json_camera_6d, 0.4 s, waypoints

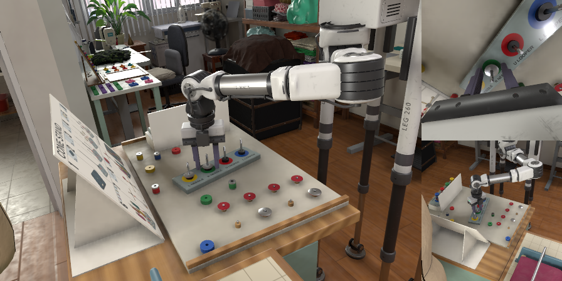R -9 65 917, 10 89 44, 99 -8 -7, 41. Base. Camera 501, -10 -89 -44
{"arm": {"position": [-0.009, 0.065, 0.917], "rotation": [0.025, -0.443, 0.896, 0.994, -0.082, -0.068], "gripper": 0.041}, "base": [0.000, 0.000, 0.000]}

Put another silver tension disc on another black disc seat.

{"arm": {"position": [0.002, 0.034, 0.877], "rotation": [0.026, -0.444, 0.896, 0.994, -0.081, -0.068], "gripper": 0.041}, "base": [0.000, 0.000, 0.000]}
